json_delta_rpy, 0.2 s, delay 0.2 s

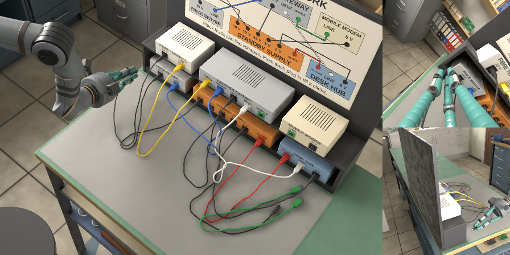R 628 -179 63, 94 7 -34, 34 2 94, 14. Base. Camera -145 -1014 1257, 49 36 -80, 63 -77 4

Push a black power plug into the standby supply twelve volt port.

{"arm": {"position": {"x": -1.3, "y": -1.6, "z": 7.0}, "grip": 0.00}}
